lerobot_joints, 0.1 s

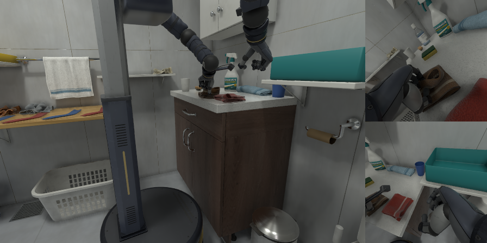R joints -21 74 -22 123 38 -19 71, 369 -248 1003, -2 60 -80, 99 -8 -9, 18, tips 17 24 106, 17 70 108, 7 43 74, -10 41 66, -22 39 60. L joints 53 -3 -117 77 41 -115 166, 379 57 885, 12 27 -96, -37 -88 -29, 1, tips 17 -36 105, 18 -60 107, 6 -44 68, -10 -42 58, -22 -41 53. Torso joints 900. Base. Camera -162 -812 1000, 38 89 -26, 91 -41 -3
{"right_j1.pos": -20.7, "right_j2.pos": 74.2, "right_j3.pos": -22.3, "right_j4.pos": 122.6, "right_j5.pos": 38.1, "right_j6.pos": -19.1, "right_j7.pos": 70.9, "right_grip.pos": 18, "right_thumb_x.pos": 16.8, "right_thumb_y.pos": 24.1, "right_thumb_z.pos": 106.2, "right_index_x.pos": 16.8, "right_index_y.pos": 70.0, "right_index_z.pos": 107.8, "right_middle_x.pos": 6.6, "right_middle_y.pos": 43.5, "right_middle_z.pos": 74.4, "right_ring_x.pos": -10.2, "right_ring_y.pos": 40.7, "right_ring_z.pos": 66.1, "right_little_x.pos": -21.6, "right_little_y.pos": 38.8, "right_little_z.pos": 60.0, "left_j1.pos": 52.6, "left_j2.pos": -3.2, "left_j3.pos": -116.9, "left_j4.pos": 76.8, "left_j5.pos": 41.3, "left_j6.pos": -115.0, "left_j7.pos": 165.6, "left_grip.pos": 1, "left_thumb_x.pos": 17.2, "left_thumb_y.pos": -35.6, "left_thumb_z.pos": 105.3, "left_index_x.pos": 18.4, "left_index_y.pos": -59.7, "left_index_z.pos": 106.9, "left_middle_x.pos": 6.4, "left_middle_y.pos": -43.7, "left_middle_z.pos": 67.6, "left_ring_x.pos": -10.0, "left_ring_y.pos": -42.3, "left_ring_z.pos": 58.2, "left_little_x.pos": -21.5, "left_little_y.pos": -40.6, "left_little_z.pos": 53.0, "t1.pos": 900.1, "forward.pos": 0.0, "left.pos": 0.0, "turn_left.pos": 0.0}

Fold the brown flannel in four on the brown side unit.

{"right_j1.pos": -20.7, "right_j2.pos": 74.2, "right_j3.pos": -22.3, "right_j4.pos": 122.6, "right_j5.pos": 38.1, "right_j6.pos": -19.2, "right_j7.pos": 70.9, "right_grip.pos": 18, "right_thumb_x.pos": 16.8, "right_thumb_y.pos": 23.7, "right_thumb_z.pos": 106.6, "right_index_x.pos": 16.6, "right_index_y.pos": 70.5, "right_index_z.pos": 107.4, "right_middle_x.pos": 6.6, "right_middle_y.pos": 43.0, "right_middle_z.pos": 73.6, "right_ring_x.pos": -10.2, "right_ring_y.pos": 40.7, "right_ring_z.pos": 66.2, "right_little_x.pos": -21.4, "right_little_y.pos": 38.8, "right_little_z.pos": 60.0, "left_j1.pos": 52.5, "left_j2.pos": -3.2, "left_j3.pos": -116.6, "left_j4.pos": 77.1, "left_j5.pos": 41.4, "left_j6.pos": -114.8, "left_j7.pos": 165.6, "left_grip.pos": 21, "left_thumb_x.pos": 17.2, "left_thumb_y.pos": -21.6, "left_thumb_z.pos": 106.3, "left_index_x.pos": 16.4, "left_index_y.pos": -72.7, "left_index_z.pos": 106.9, "left_middle_x.pos": 6.4, "left_middle_y.pos": -43.7, "left_middle_z.pos": 70.6, "left_ring_x.pos": -10.0, "left_ring_y.pos": -40.9, "left_ring_z.pos": 61.8, "left_little_x.pos": -22.0, "left_little_y.pos": -39.5, "left_little_z.pos": 56.6, "t1.pos": 900.1, "forward.pos": 0.0, "left.pos": 0.0, "turn_left.pos": 0.0}
